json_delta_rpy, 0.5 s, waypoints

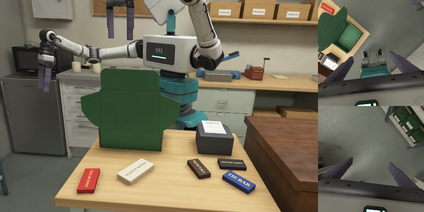R 595 -383 121, 23 4 -97, -9 -99 -6, 128. L 372 -8 389, 0 0 -100, 0 -100 0, 128. Base. Camera 925 807 417, -66 -68 -32, -72 69 3

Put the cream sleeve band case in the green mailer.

{"right": {"position": {"x": 18.3, "y": 18.7, "z": 11.1}, "rotation": {"roll": -3.7, "pitch": -1.6, "yaw": 2.1}}, "left": {"position": {"x": 0.1, "y": -0.1, "z": -0.2}}}
